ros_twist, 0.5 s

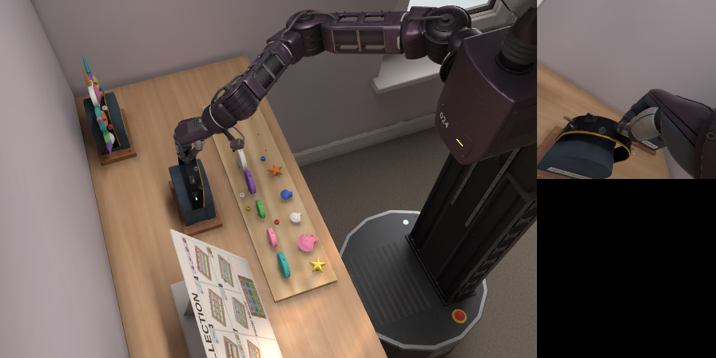R 645 -218 218, 19 -4 -98, 96 -20 19, 0, tips 14 36 104, 15 45 105, 5 38 53, -9 36 47, -18 35 43. Base. Camera 714 504 1215, -19 -51 -84, -94 35 0

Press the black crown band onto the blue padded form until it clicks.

twist: {linear: {x: 0.012, y: 0.000, z: -0.028}, angular: {x: 0.00, y: 0.10, z: 0.00}}
gripper: {position: 0.000}
thumb: {thumb_x: 0.000, thumb_y: 0.000, thumb_z: 0.000}
index: {index_x: 0.000, index_y: 0.000, index_z: 0.000}
middle: {middle_x: 0.000, middle_y: 0.000, middle_z: 0.000}
ring: {ring_x: 0.000, ring_y: 0.000, ring_z: 0.000}
little: {little_x: 0.000, little_y: 0.000, little_z: 0.000}
cmd_vel: {linear: {x: 0.000, y: 0.000}, angular: {z: 0.000}}
